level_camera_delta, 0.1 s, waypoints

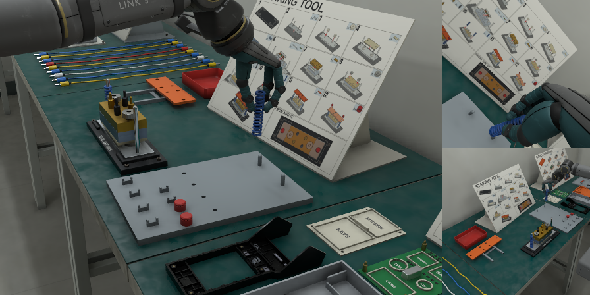R 60 288 782, 1 100 0, 90 0 45, 8, tips 13 29 104, 18 48 105, 3 51 106. Base. Camera 434, 0 42 91, 100 -1 0

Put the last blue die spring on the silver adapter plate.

R412483534501501501492t500508498i500498499m500495498 B499499500
